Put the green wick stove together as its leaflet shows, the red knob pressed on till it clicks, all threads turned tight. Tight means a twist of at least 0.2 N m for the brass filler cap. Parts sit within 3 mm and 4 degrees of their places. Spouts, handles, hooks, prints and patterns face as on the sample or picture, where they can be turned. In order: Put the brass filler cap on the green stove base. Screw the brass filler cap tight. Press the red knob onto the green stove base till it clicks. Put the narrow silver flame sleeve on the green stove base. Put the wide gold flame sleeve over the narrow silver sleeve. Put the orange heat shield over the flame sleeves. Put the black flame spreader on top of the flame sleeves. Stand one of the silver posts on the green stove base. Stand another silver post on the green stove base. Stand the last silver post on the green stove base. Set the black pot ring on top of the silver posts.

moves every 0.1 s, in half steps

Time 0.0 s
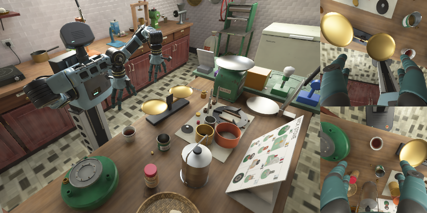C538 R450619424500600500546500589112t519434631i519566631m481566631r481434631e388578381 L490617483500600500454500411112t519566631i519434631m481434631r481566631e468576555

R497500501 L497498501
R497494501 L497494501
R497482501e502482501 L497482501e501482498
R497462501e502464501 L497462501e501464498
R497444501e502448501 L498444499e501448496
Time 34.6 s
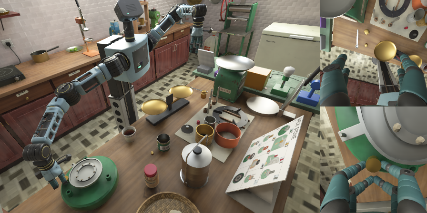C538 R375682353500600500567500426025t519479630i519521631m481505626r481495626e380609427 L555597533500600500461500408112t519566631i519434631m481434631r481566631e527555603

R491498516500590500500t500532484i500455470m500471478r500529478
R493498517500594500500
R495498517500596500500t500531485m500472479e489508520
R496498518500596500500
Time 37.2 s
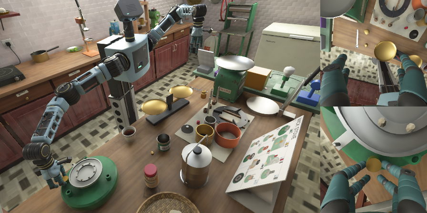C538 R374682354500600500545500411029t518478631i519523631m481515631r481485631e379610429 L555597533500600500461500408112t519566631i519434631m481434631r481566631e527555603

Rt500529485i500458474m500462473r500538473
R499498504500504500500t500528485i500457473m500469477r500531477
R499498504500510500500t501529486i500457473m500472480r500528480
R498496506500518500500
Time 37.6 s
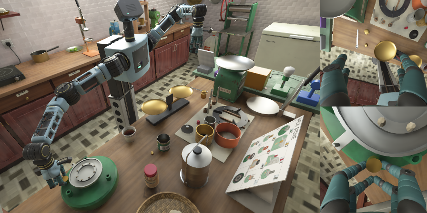C538 R374682354500600500544500410025t518480630i519521631m481505626r481495626e379610429 L555597533500600500461500408112t519566631i519434631m481434631r481566631e527555603

R498496506500524500500
R498496506500528500500
R498496508500530500500t500527487i500458474m500473480r500527480
R498498508500530500500
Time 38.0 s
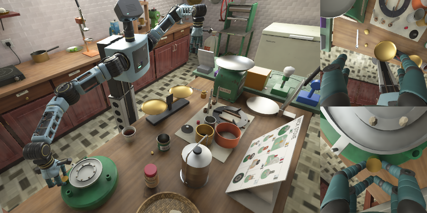C538 R374682355500600500529500404025t519480630i519521631m481505626r481495626e378610429 L555597533500600500461500408112t519566631i519434631m481434631r481566631e527555603

R498498508500530500500t500526488i500459476m500474482r500526482
R498496508500530500500
R498496508500530500500
R498496506500530500500m500475482r500525482
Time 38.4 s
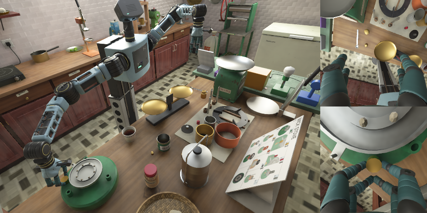C538 R374682355500600500516500401025t518480630i519521631m481505626r481495626e377610430 L555597533500600500461500408112t519566631i519434631m481434631r481566631e527555603

R500498506500530500500
R500498506500528500500i500460477m500475483r500525483
R500498506500522500500
hold
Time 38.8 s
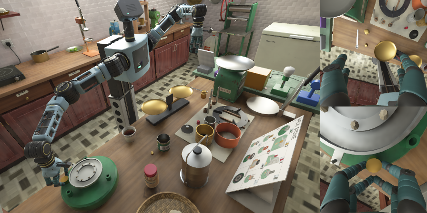C538 R374682356500600500501500400025t518480630i519522631m481505626r481495626e377610431 L555597533500600500461500408112t519566631i519434631m481434631r481566631e527555603

Rt500525489
R499498502500500500500
hold
hold
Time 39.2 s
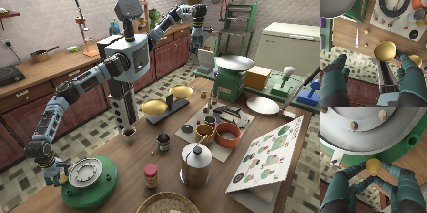C538 R374682356500600500501500400025t517480630i519521631m481505627r481495626e377610431 L555597533500600500461500408112t519566631i519434631m481434631r481566631e527555603

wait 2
Rt501521492i500467484m500480487r500520487
Rt501508498i500486496m500492496r500508496
Rt500499500i500501500m500501500r500499500
R499494504t500497500i500503500m500503500r500497500
R499484504t500496500i500504500m500504500r500496500
R501468504500502500500t501494500i500505500m500514502r500486502
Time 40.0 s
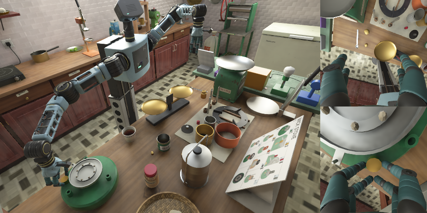C538 R374681356500600500501500400034t517476630i519525631m481509627r481491627e377609431 L555597533500600500461500408112t519566631i519434631m481434631r481566631e527555603

R512442510m500515503r500485503
R529420522500504500500t501499501i500501500m500514503r500486503
R562410541500506500500i500499500
R598412563500510500500m500505501r500495501
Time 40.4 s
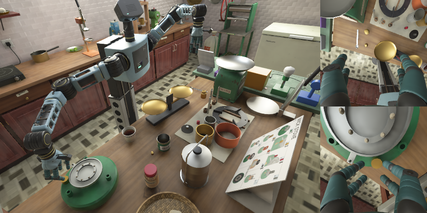C538 R379670359500600499499499400038t518473631i519527631m481524630r481476630e373606434 L555597533500600500461500408112t519566631i519434631m481434631r481566631e527555603

R626428580500512500500m500503501r500497501
R643444592500514500500t500504500i500496500m500499501r500502501e476494541
R652460597501514498500t500508498i500489498m500490498r500510498
R657472599503514499500t500503500i500497500m500498500r500502500
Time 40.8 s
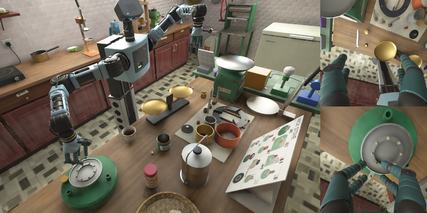C538 R401661372499600499492498400026t518479630i519521630m481521630r481479630e369603442 L555597533500600500461500408112t519566631i519434631m481434631r481566631e527555603

R659482599503514497500t500508498i500488497m500488497r500512497
R659488601503516499500t500498501i500502501m500503501r500497501e510506482
R658494603503516497500e515508471
R661500602501516498500e528508452
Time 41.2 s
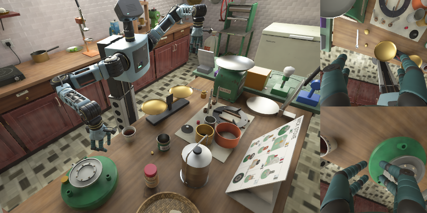C538 R425659387499600499483499401026t518478631i519521631m481521631r481479631e370604440 L555597533500600500461500408112t519566631i519434631m481434631r481566631e527555603

R661504602501514496500e538506439
R661508602501514498500
R659510601501514496500
R658514603501516496500
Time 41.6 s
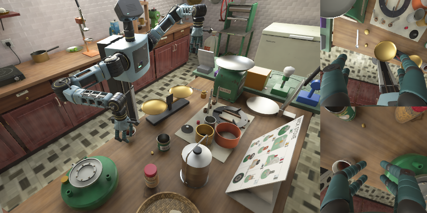C538 R450661401499600499476499403029t518477631i519522631m481523631r481477631e377603429 L555597533500600500461500408112t519566631i519434631m481434631r481566631e527555603

R658516603503516497500
R658520603503516499500
R658524603503514499500
R659528601501514498500
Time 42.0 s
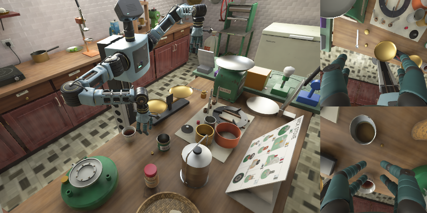C538 R472664414499600499469499405029t518477631i519522631m481523631r481477631e396599412 L555597533500600500461500408112t519566631i519434631m481434631r481566631e527555603

R657530601501514496500
R654534602501514496500e703472458 Le501500496
R651538599501514496500
R646540595501514496500
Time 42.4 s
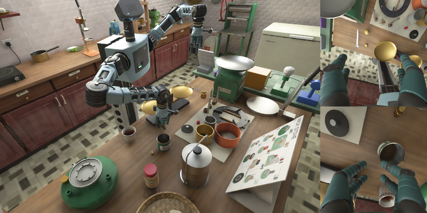C538 R496669429499600500462499407029t518477631i519522631m481523631r481477631e427595403 L555597533500600500461500408112t519566631i519434631m481434631r481566631e527555603

R632542586499514496500
R616544577501512496500
R595546564501510496500
R574546551
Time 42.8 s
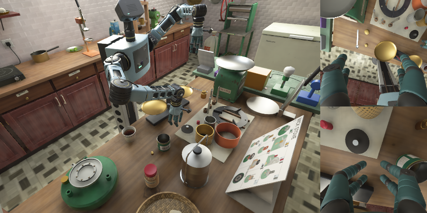C538 R516677442499600500455500410029t518477631i519522631m481523631r481477631e451596407 L555597533500600500461500408112t519566631i519434631m481434631r481566631e527555603

R552542535501504498500
R533536523e550514522
R519526512499502497500e529504514
Re513504506
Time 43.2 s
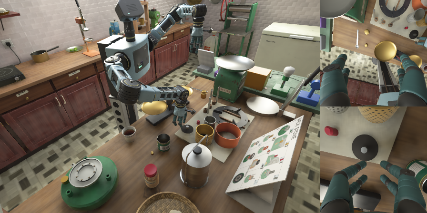C538 R522682445499600500454500411029t518477631i519522631m481523631r481477631e460598410 L555597533500600500461500408112t519566631i519434631m481434631r481566631e527555603

hold
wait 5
R498498499
hold
hold
